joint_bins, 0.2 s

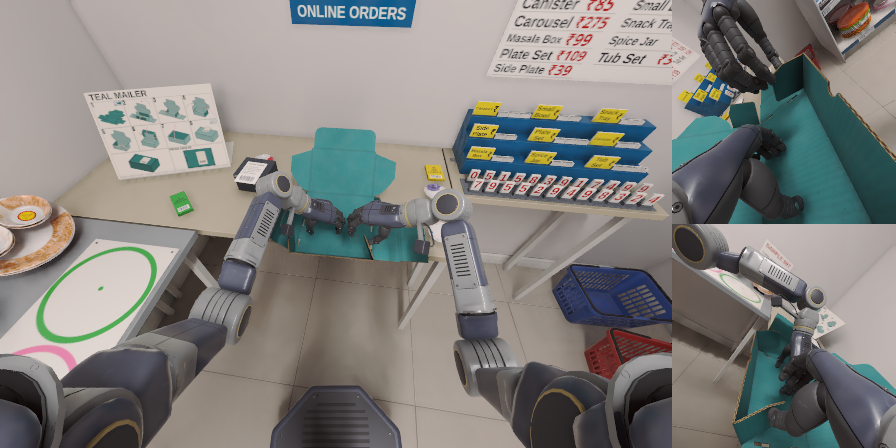R joints 25 29 -28 90 61 -85 -53, 501 -73 947, 11 29 -95, 34 89 31, 41, tips 16 20 125, 21 76 125, 4 76 125, -12 76 122, -27 78 110. L joints 0 43 -15 57 44 -81 -76, 583 34 867, 16 0 -99, -7 100 -1, 67, tips 14 -6 124, 20 -88 125, 4 -87 125, -13 -89 121, -28 -91 109. Torso joints 613. Base. Head 0 50. Camera 106 -1 1470, 64 0 -77, 0 -100 0

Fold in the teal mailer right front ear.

139 110 133 163 118 128 141 82 128 130 128 128 125 128 128 126 128 128 125 128 128 125 128 128 128 128 128 128 128 128 175 128 128 128 128 128 128 128 128 128 128 128 128 128 128 128 128 128 128 128 128 128
